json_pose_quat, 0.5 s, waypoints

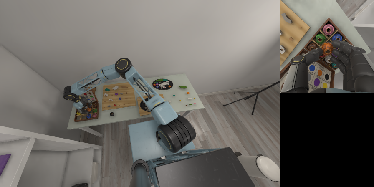R 493 633 115, -1 0 -100, -63 78 1, 30, tips 0 -26 176, 30 23 178, 0 27 179, -30 22 178. Base. Head -12 57. Camera 9 190 988, 53 -11 -84, -20 -98 0
{"arm": {"position": [0.493, 0.633, 0.115], "rotation": [0.003, 0.335, -0.942, -0.003], "gripper": 0.030, "thumb": [0.000, -0.026, 0.176], "index": [0.030, 0.023, 0.178], "middle": [0.000, 0.027, 0.179], "ring": [-0.030, 0.022, 0.178]}, "base": [0.000, 0.000, 0.000], "head": [-0.204, 0.998]}

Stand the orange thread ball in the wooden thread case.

{"arm": {"position": [0.450, 0.708, 0.090], "rotation": [0.002, 0.340, -0.941, -0.002], "gripper": 0.015, "thumb": [0.000, -0.022, 0.175], "middle": [0.000, 0.020, 0.177], "ring": [-0.030, 0.023, 0.178]}}
